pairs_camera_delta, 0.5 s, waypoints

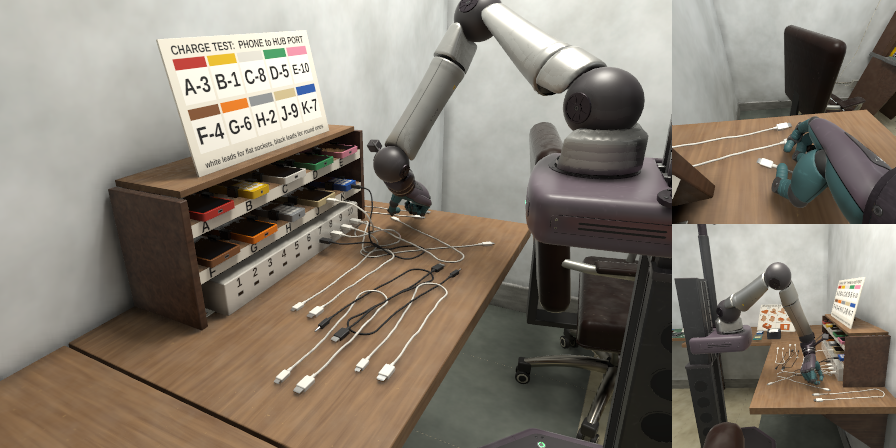R 168 -29 1270, -20 65 73, 87 -23 44, 8, tips 17 30 107, 18 64 108, 6 43 74, -10 40 66, -22 39 59. Base. Camera 479, -5 -93 -37

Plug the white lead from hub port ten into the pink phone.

position x=-12 y=+25 z=+29 rotation rx=-0.5 ry=-1.4 rz=-0.4 grip=+1 thumb thumb_x=+0 thumb_y=+0 thumb_z=+0 index index_x=+0 index_y=+0 index_z=+0 middle middle_x=+0 middle_y=+0 middle_z=-1 ring ring_x=+0 ring_y=+0 ring_z=+0 little little_x=+1 little_y=+0 little_z=+0 | base forward=+0 left=+0 turn_left=+0.0
